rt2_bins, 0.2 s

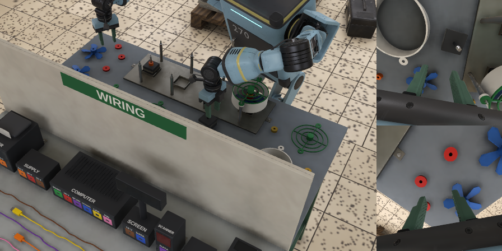R 479 -532 107, 0 1 -100, 96 -29 -1, 48. L 459 141 136, -2 5 -100, -99 -12 1, 43. Base. Camera 1425 1036 1445, -47 -50 -73, -74 67 1

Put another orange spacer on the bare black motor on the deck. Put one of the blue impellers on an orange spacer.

0 141 96 119 128 128 115 144 155 153 119 127 128 120 156 128 128 128
